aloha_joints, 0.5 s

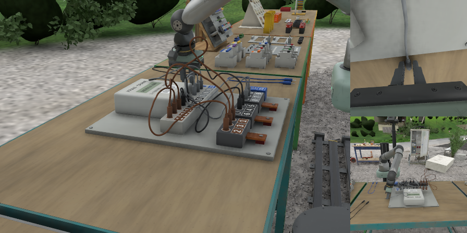R joints -47 61 -48 86 -145 -55 85, 604 129 823, -1 -22 -97, 100 -3 0, 17. Torso joints 502. Base. Camera 195 1307 1170, 34 -87 -35, -93 -36 -1
[-0.823, 1.059, -0.842, 1.498, -2.523, -0.963, 1.489, 0.16, 0.502, 0.000, 0.000, 0.000]

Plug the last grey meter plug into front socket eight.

[-0.825, 1.065, -0.843, 1.500, -2.521, -0.958, 1.490, 0.00, 0.503, 0.000, 0.000, 0.000]
